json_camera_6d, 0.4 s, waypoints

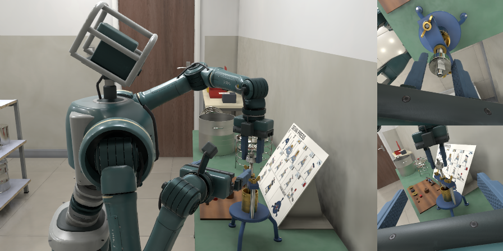R 84 105 899, 47 -16 87, 88 15 -45, 110. L 191 95 1132, 0 97 26, 78 16 -60, 38. Base. Camera 655, 0 -97 -26
{"right": {"position": [0.084, 0.105, 0.899], "rotation": [0.062, -0.976, -0.210, 0.879, 0.153, -0.451], "gripper": 0.110}, "left": {"position": [0.191, 0.095, 1.132], "rotation": [0.622, -0.201, 0.757, 0.783, 0.158, -0.601], "gripper": 0.038}, "base": [0.000, 0.000, 0.000]}

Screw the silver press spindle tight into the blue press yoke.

{"right": {"position": [0.084, 0.105, 0.899], "rotation": [0.062, -0.976, -0.210, 0.879, 0.153, -0.451], "gripper": 0.110}, "left": {"position": [0.190, 0.096, 1.132], "rotation": [-0.222, -0.252, 0.942, 0.975, -0.057, 0.215], "gripper": 0.000}, "base": [0.000, 0.000, 0.000]}
